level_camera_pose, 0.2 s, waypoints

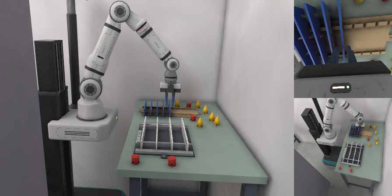R 135 403 1323, 0 100 1, 100 0 -5, 22. Camera 458, 1 27 96, 100 -2 0
R534601581500600501600500495022

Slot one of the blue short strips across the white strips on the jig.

R534604581500600500600500495022
